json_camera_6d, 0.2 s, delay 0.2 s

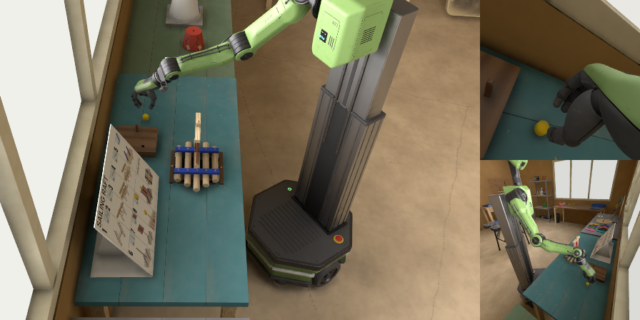R -379 -219 2111, -9 69 72, -97 -22 9, 32, tips 15 23 124, 23 70 125, 6 70 126, -10 40 66. Base. Camera 1482, 8 -69 -72
{"arm": {"position": [-0.379, -0.219, 2.111], "rotation": [-0.221, 0.690, -0.690, -0.971, -0.219, 0.093], "gripper": 0.032, "thumb": [0.015, 0.023, 0.124], "index": [0.023, 0.070, 0.125], "middle": [0.006, 0.070, 0.126], "ring": [-0.010, 0.040, 0.066]}, "base": [0.000, 0.000, 0.000]}

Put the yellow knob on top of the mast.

{"arm": {"position": [-0.382, -0.209, 2.122], "rotation": [-0.196, 0.700, -0.686, -0.977, -0.200, 0.075], "gripper": 0.032, "thumb": [0.015, 0.023, 0.124], "index": [0.023, 0.070, 0.125], "middle": [0.006, 0.070, 0.126], "ring": [-0.010, 0.041, 0.066]}, "base": [0.000, 0.000, 0.000]}
